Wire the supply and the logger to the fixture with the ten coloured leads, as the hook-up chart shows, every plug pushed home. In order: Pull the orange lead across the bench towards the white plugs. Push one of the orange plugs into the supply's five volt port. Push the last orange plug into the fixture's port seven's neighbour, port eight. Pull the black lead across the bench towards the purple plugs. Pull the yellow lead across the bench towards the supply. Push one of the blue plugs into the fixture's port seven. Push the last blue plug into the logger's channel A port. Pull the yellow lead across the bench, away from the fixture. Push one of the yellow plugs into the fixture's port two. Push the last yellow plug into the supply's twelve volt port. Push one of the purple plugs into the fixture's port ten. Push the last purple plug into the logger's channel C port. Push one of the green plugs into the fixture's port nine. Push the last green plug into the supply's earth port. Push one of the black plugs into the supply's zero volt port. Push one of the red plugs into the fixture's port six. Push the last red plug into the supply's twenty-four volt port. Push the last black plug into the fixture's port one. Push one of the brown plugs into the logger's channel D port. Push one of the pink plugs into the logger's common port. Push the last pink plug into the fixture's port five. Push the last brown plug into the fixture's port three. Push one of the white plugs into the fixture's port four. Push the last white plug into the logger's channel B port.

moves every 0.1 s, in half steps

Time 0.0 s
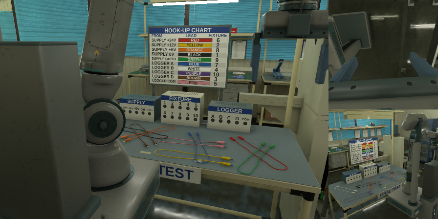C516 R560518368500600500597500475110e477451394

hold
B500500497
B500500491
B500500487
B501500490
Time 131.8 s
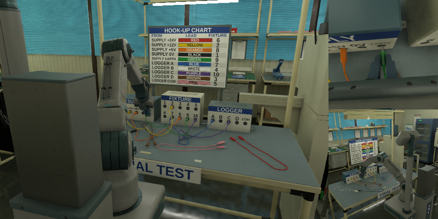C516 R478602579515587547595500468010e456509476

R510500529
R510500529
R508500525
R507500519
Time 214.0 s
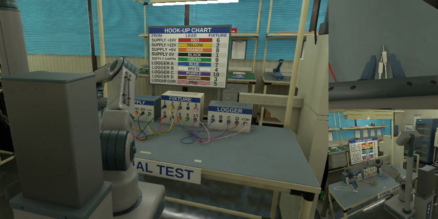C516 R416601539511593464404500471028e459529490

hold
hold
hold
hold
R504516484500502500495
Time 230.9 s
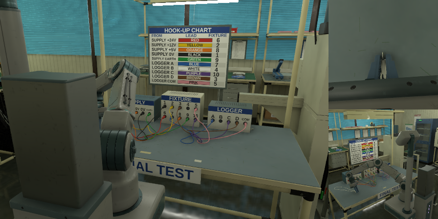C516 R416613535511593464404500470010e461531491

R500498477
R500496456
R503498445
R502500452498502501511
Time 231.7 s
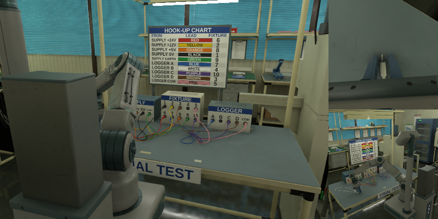C516 R416613525510593464404499471021e465524487

R495500515
R492500526
R492502523
hold
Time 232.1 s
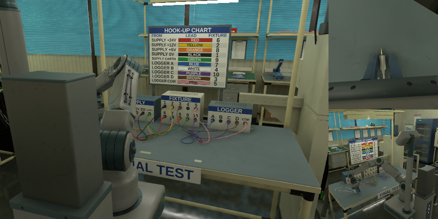C516 R415613528510593464404499471021e463527489

hold
hold
R501498506
R501498513
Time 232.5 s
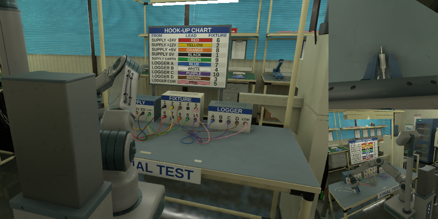C516 R415613529510593464404499471021e462527489

R500500512
hold
hold
R502500499500500500479
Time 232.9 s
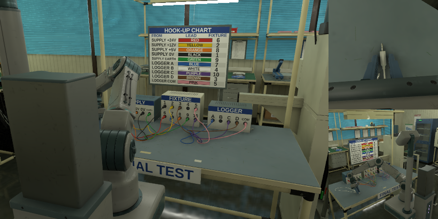C516 R415613530510593464404499471021e462528489

hold
hold
hold
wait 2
R500470500
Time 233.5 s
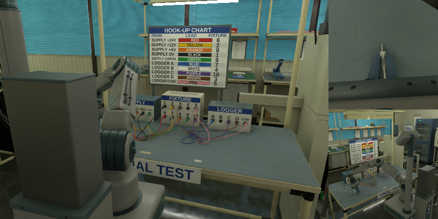C516 R415613530510593463404499471010e462528489

R501440502
R511412503502508499500
R524406505500520500500
R547426510500542500500
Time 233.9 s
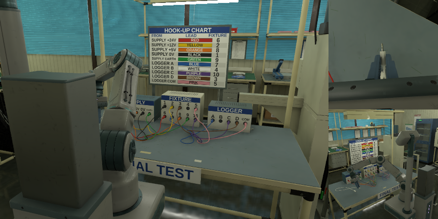C516 R418596531507593463402499480010e464521485

R566458515500562500500
R577482518497572499500
R578488519498574501500
R577492517500572500500
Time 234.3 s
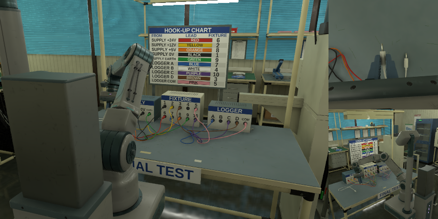C516 R433592535488593464405500531010e475515480

R579492516500572500500
R577492517500572500500
R578492519500572500500
R577492517500572500500
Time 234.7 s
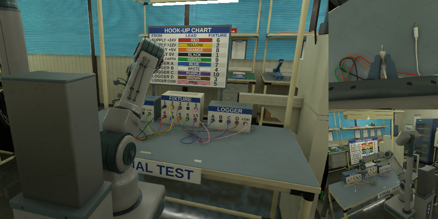C516 R449590538472593475433500574010e486510473

R577492517498572501500
R577490517500572500500
R577492517500572500500
R579490516500572500500
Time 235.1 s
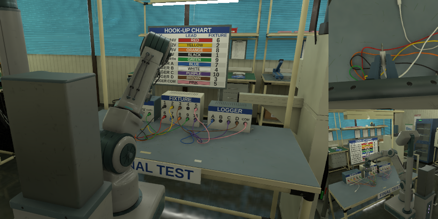C516 R465589541463593492478500598010e492505465

R579492516500572500500
R577492517500572500500
R577492517500572500500
R577492517499572498500
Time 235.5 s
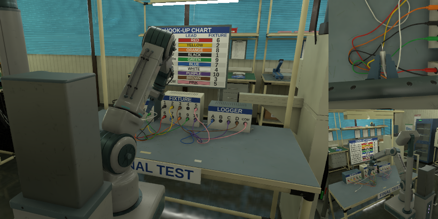C516 R481587545464593511530500595010e495501458

R577492517499570498500
R577490517500572500500
R579492516500572500500
R577492517500572500500
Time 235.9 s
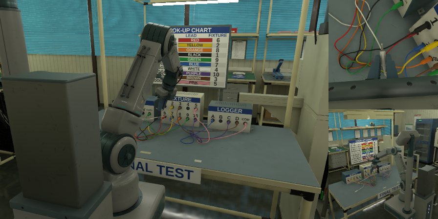C516 R497585548474593527573500568010e494498454

R576492519500572500500
R577492517500572500500
R577490517500572500500
R577490517500572500500
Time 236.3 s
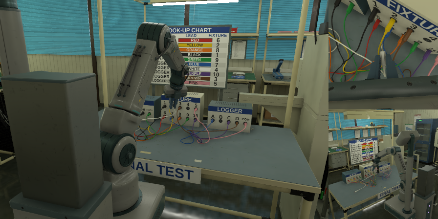C516 R513583552491593537597501523010e491496454

R577494517499572498500
R576500518499572498500
R571508519502568499500
R550528517502546499500
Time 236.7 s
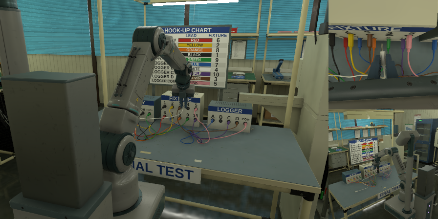C516 R528584556509593537597500475010e487499459

R526542513500522500500
R508534507
R502512503500502500500
hold
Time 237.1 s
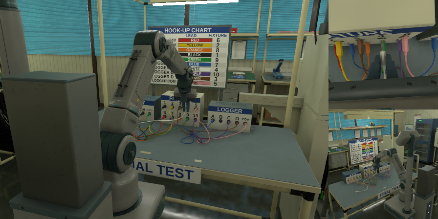C516 R530589557512593536595500469010e487502463

hold
hold
R502500503
R506498510500502500500
R508500518
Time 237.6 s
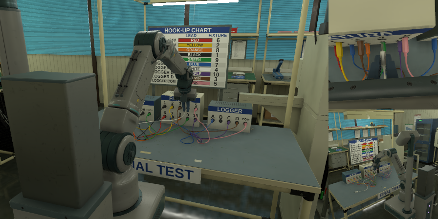C516 R531589558512593536595500469010e487503464

R508500521
R507500524
R508502530
R509502532
